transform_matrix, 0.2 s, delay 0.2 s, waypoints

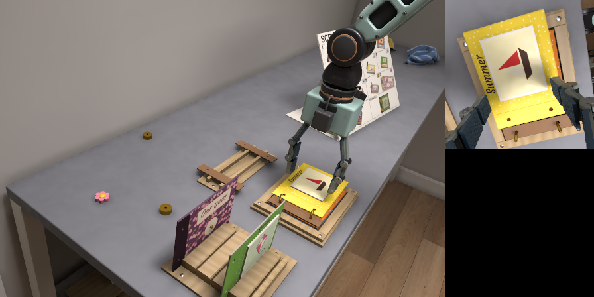R 417 -73 67, 1 0 -100, -100 -1 -1, 86. Camera 223 599 519, 45 -72 -53, -80 -59 11
matrix: 0.008 -1.000 0.008 0.417 -1.000 -0.008 0.003 -0.073 -0.003 -0.008 -1.000 0.067; gripper: 0.086

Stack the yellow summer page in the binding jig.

matrix: 0.008 -1.000 0.005 0.415 -1.000 -0.008 0.004 -0.073 -0.004 -0.005 -1.000 0.040
